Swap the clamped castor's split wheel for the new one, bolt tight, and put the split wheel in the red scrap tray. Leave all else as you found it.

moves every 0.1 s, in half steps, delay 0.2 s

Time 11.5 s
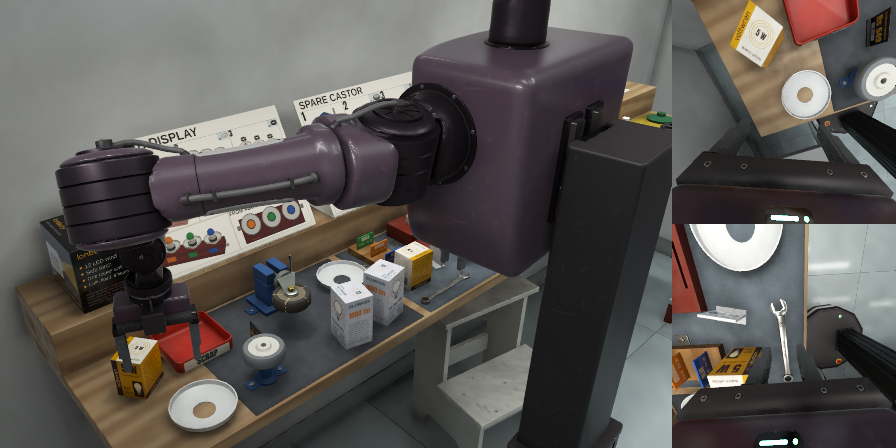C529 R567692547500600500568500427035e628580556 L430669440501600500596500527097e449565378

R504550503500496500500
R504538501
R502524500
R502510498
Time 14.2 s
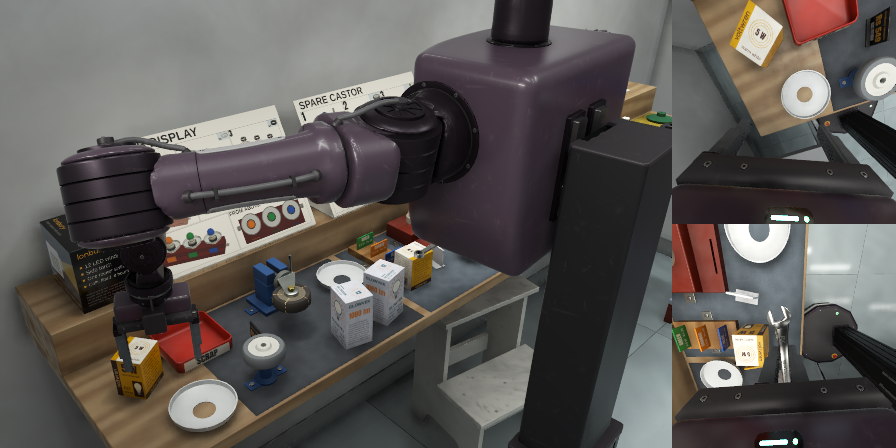C529 R556668540500600500571500430013e619577561 L430669440500600500596500527097e449565378

R394494429500492500500e331460514
R396496430500492500500e335458492 L505498497
R396498432500494500500e352480475
R394502431500494502500e367504459
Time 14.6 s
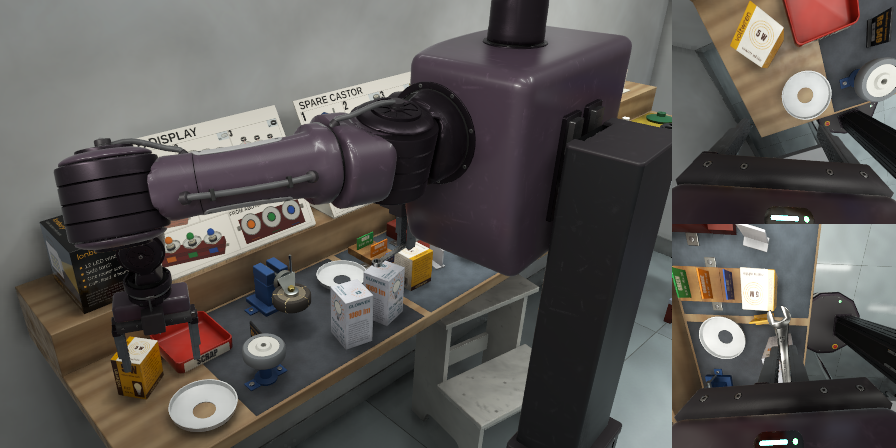C529 R531667526500600501575500434013e583570564 L430669440501600500596500527097e449565378

R392504431498494502500e379510449
R394506433498494502500
R394508433500494502500
R396510434500492502500
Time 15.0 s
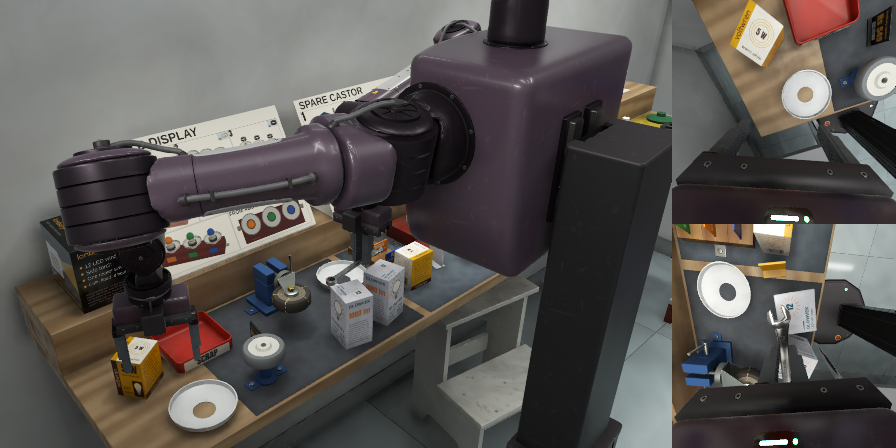C529 R504668509501600500578499438013e555571554 L430669440501600500596500527097e449565377

R395514435500492502500
R397522440502494502500
R404528445502494502500
R427532463
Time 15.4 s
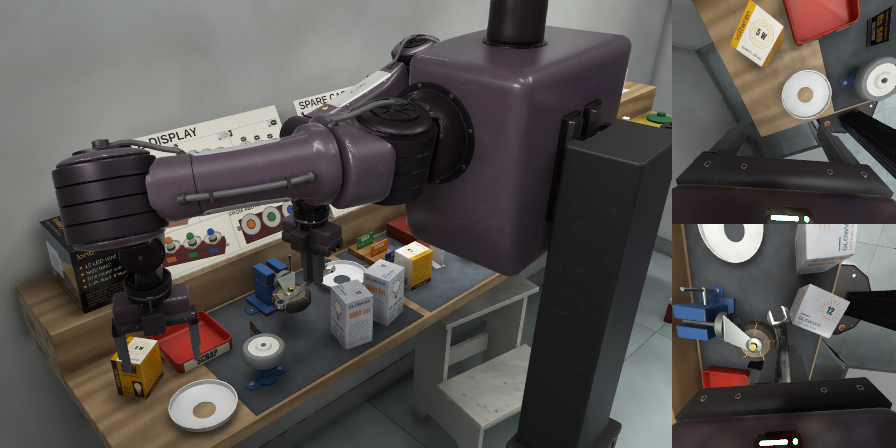C529 R483671497501600500581499441013e535576535 L430669440501600500596500527097e449565377

R455530480500498502500
R483518495500498502500
hold
hold
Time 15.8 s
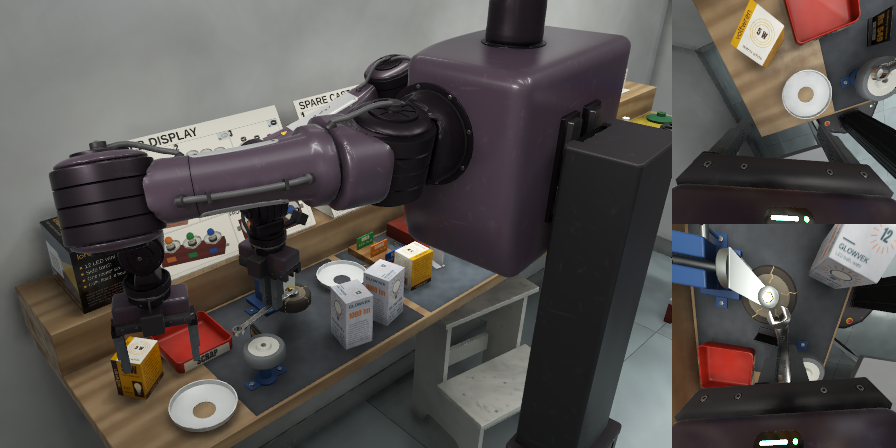C529 R468678489500600500583500444013e528580522 L430669440501600500596499527097e449565378

hold
hold
hold
R507504509
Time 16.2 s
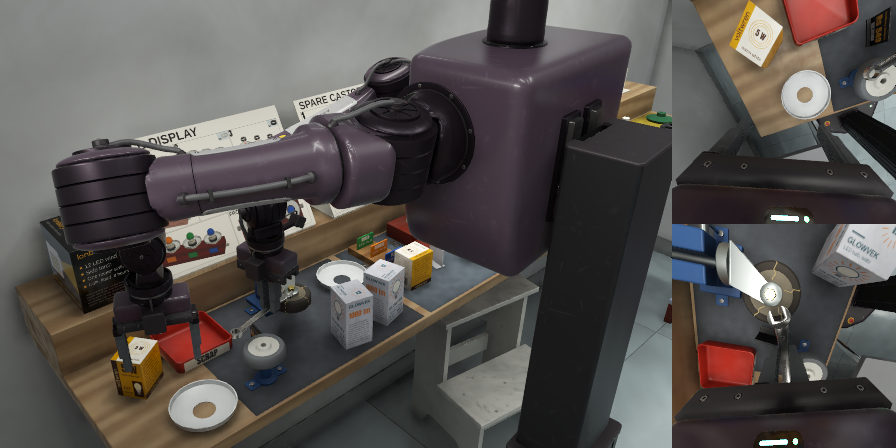C529 R468678490500600500583500444013e528580522 L430669440501600500596500527097e449565378

R511506520
R512504522e504496511
R510500522
R509498520
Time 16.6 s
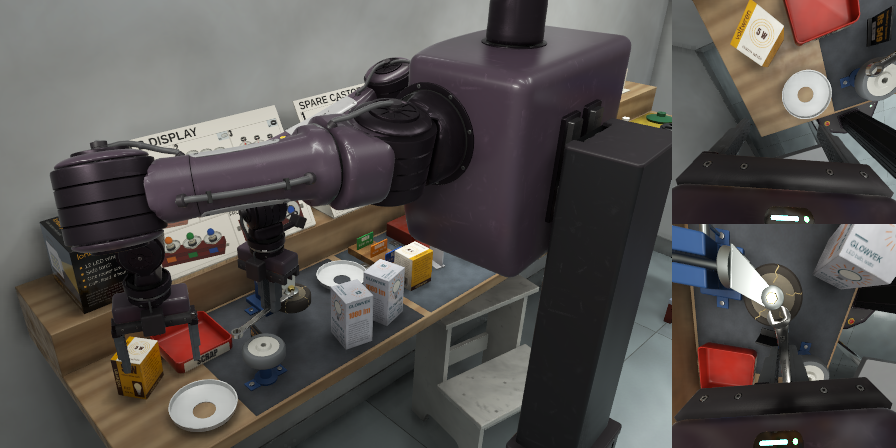C529 R469679493500600500583500444013e529580524 L430669440501600500596499527097e449565378

R509498516
hold
R506498503
hold
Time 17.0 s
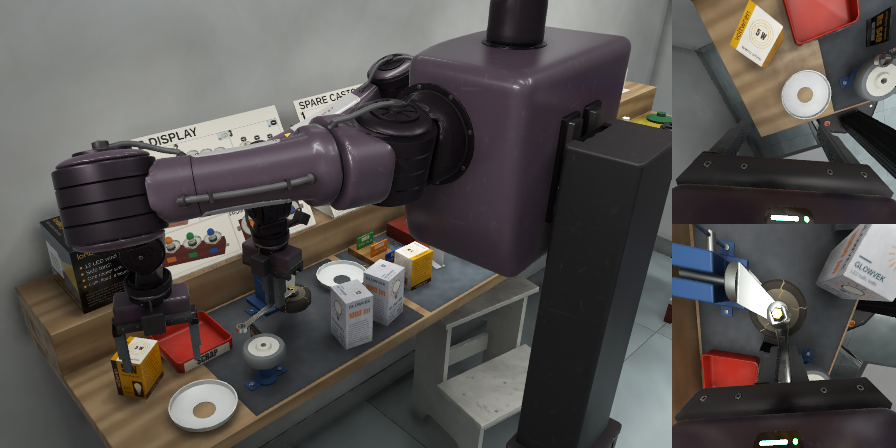C529 R470679496500600500583500444013e530579527 L430669440501600500596499527097e449565377

hold
R508498499498492500500
R513498496498480500500
R517498495500472500500
R521498494500462500500
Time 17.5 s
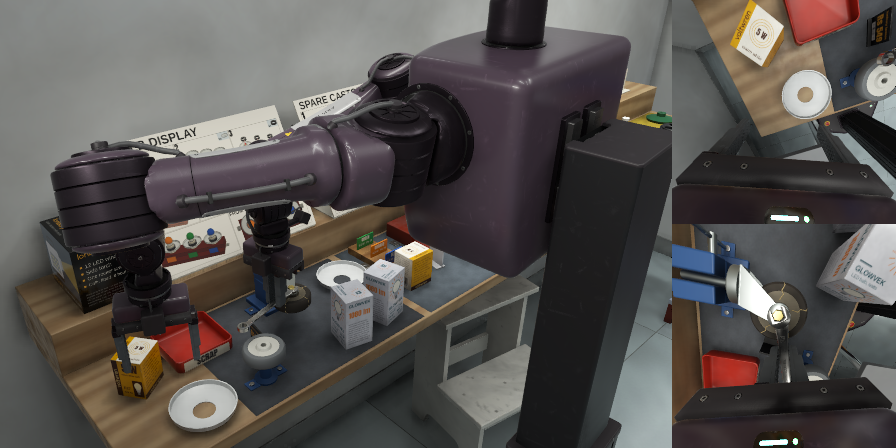C529 R471679496500600500585500447013e531579528 L430669440501600500596499527097e449565377

R525498494500456500500
R529498495500452498500
R529498497500452498500
R527498498500454498500
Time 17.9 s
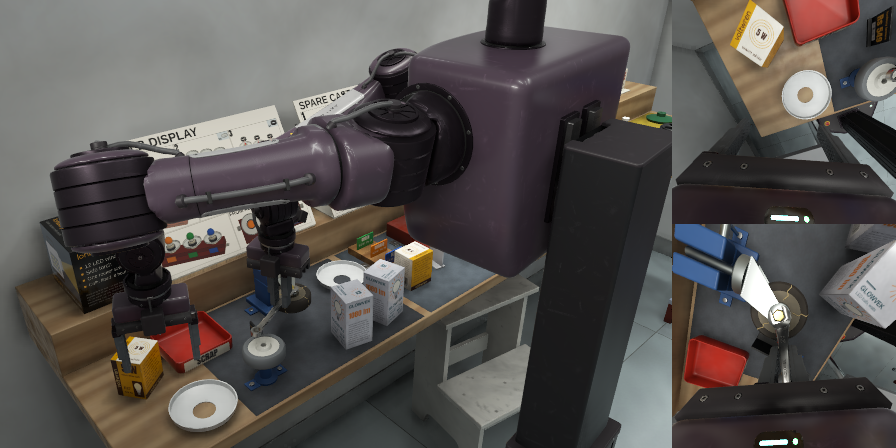C529 R474679495500600500597500476013e532576530 L430669440501600500596499527097e449565377

R526498500500458500500e498478502
R524498502500462500500e498480502
R518498503500474498500
R512498502500488498500
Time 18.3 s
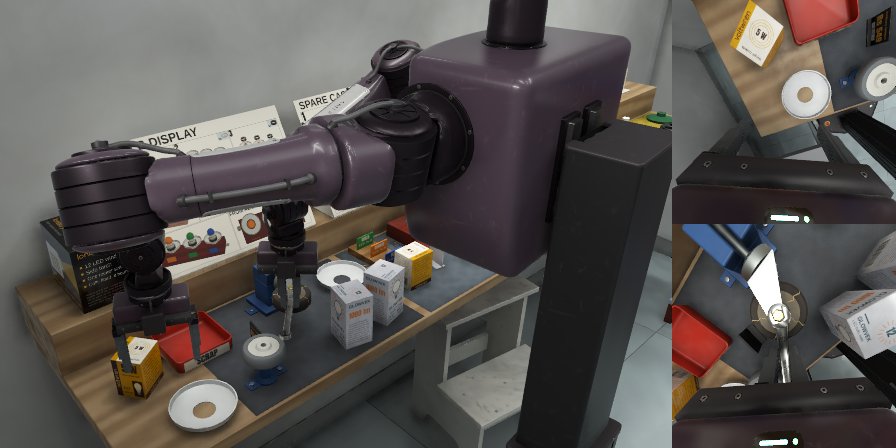C529 R479679494499600499600501505013e532572531 L430669440501600500596499527097e449565378

R504498501500502500500
R500498500500512500500
R500498500500512500500
hold
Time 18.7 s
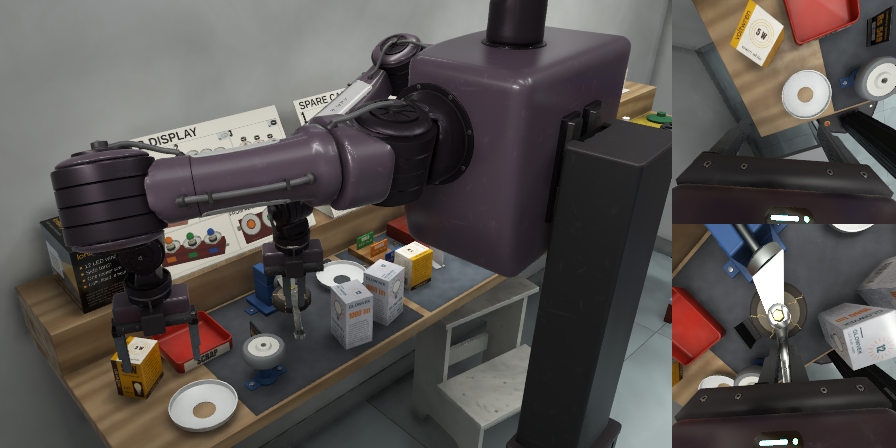C529 R479679494500600499599500510013e532572532 L430669440501600500596499527097e449565377

hold
R508498491
R509496483
R510496477
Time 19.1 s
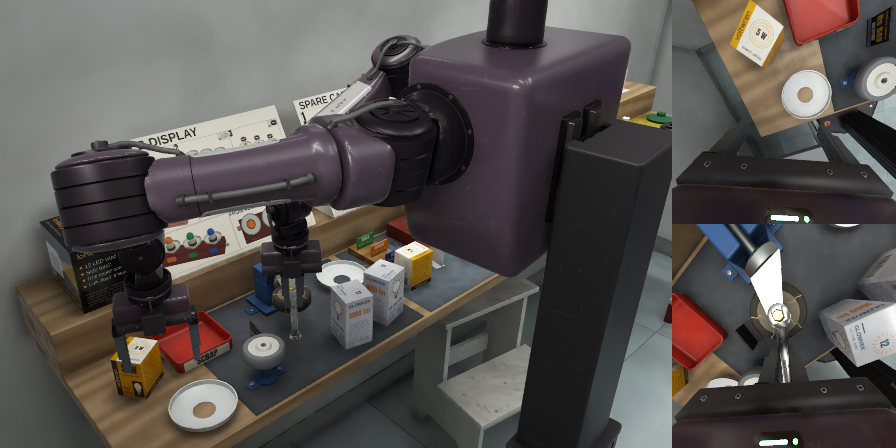C529 R479679494500600500600500508013e532572531 L430669440501600500596499527097e449565377

R512492476
R527478474500502500500
R549464476500506500500
R581456491500516500500
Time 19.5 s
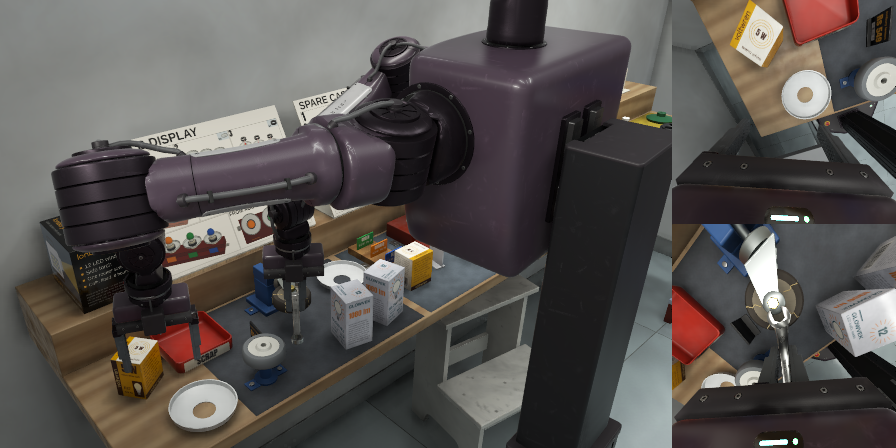C529 R482677488500600500600500507013e532572531 L430669440501600500596499527097e449565377

R610458511500524500500
R622468533500528500500e566484576
R624480548500530498500e575486574 Le499496508
R622492557500530498500e585492573
